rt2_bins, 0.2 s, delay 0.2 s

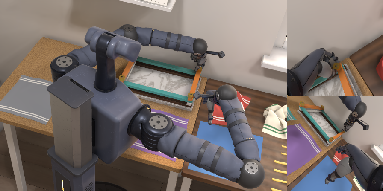R 405 -245 932, 0 0 -100, 74 67 0, 96, tips 15 -12 123, 21 106 124, 4 106 125, -13 107 122, -28 104 102. L 682 -29 870, 0 0 -100, -92 -39 0, 3, tips 3 -34 124, 27 -60 125, 7 -45 70, -10 -41 62, -22 -41 56. Base. Camera -755 -732 2144, 59 42 -69, 63 -77 8

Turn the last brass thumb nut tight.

0 128 128 128 128 128 128 0 128 128 128 128 128 128 128 128 128 128 128 128 128 128 128 128 128 128 128 128 128 240 127 130 128 129 125 128 128 128 128 128 128 128 128 128 128 128 128 128
